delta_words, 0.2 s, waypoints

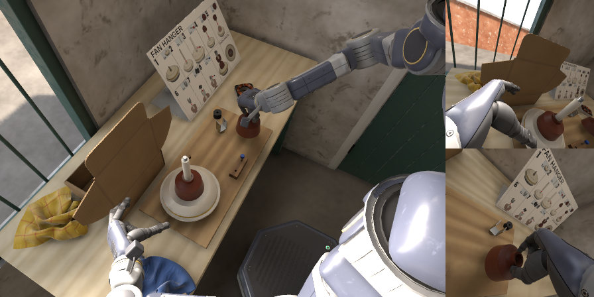R 116 792 640, 17 98 14, -66 1 75, 16, tips 15 23 124, 16 65 126, 6 44 66, -10 41 58, -21 40 53. L -168 696 249, 40 55 74, 88 0 -48, 96, tips 15 12 123, 23 -106 124, 6 -106 125, -10 -40 66, -22 -39 60. Base. Camera 910, 3 84 54, 100 -3 0

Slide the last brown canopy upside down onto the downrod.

R left 9 up 49 near 7 tipnear 5 cw 1 tipleft 3 close 15t501517496i501484495m500500498r500500498l500501499 L right 0t500500500i499500500m500500500r500500501l500500500 B500500500
